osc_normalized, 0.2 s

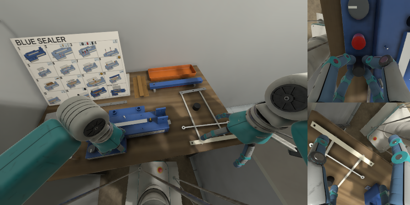R 243 -232 121, 0 -1 -100, 0 100 -1, 126, tips 0 -73 123, 72 0 123, 0 72 123, -72 0 123. L 240 139 55, 0 1 -100, 58 81 1, 22, tips 0 18 122, 17 0 123, 0 -18 122, -18 0 123. Base. Head 0 55. Camera 147 0 453, 57 0 -82, 0 -100 0

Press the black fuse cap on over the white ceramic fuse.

[0.000, 0.000, 0.000, 0.000, 0.000, 0.000, -1.00, 0.000, 0.000, 0.000, 0.000, 0.000, 0.000, 0.000, 0.000, 0.000, 0.000, 0.000, 0.000, 0.000, 0.000, 0.000, 0.000, 0.000, 0.000, 0.55, 0.000, 0.006, 0.006, 0.022, 0.000, -0.001, 0.000, -0.004, 0.005, -0.010, 0.000, -0.001, 0.000, 0.000, 0.000, 0.000, 0.000]
